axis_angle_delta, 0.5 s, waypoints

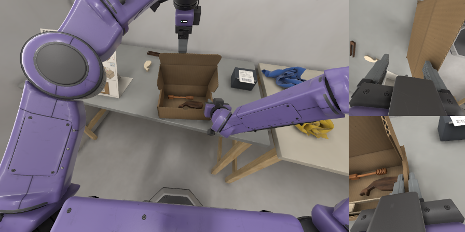R 538 -143 71, 88 1 -47, 0 -100 -1, 13. L 605 7 294, 24 0 -97, -97 0 -24, 79. Base. Head 4 53. Camera 124 5 498, 60 4 -80, 7 -100 0

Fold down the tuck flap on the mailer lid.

right position: 0.0 0.0 -0.1; rotation: -0.85 0.00 -0.53 0.5; gripper: 0.0
left position: -5.9 -0.6 -4.1; rotation: -0.04 -0.96 -0.26 0.8; gripper: 8.0
base: 0.0 0.0 0.0
